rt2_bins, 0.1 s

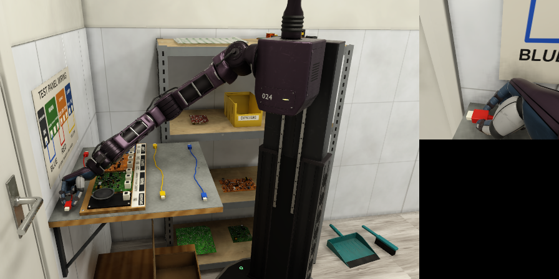R 603 -437 890, 58 32 -75, 57 -81 9, 6, tips 14 24 105, 14 49 105, 6 37 53, -8 34 48, -18 35 43. Base. Camera 1040 382 1434, -76 -53 -37, -57 82 2

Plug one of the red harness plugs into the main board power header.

0 120 134 138 111 129 141 254 128 128 128 128 128 128 128 128 128 128 128 128 128 128 128 128 128 128
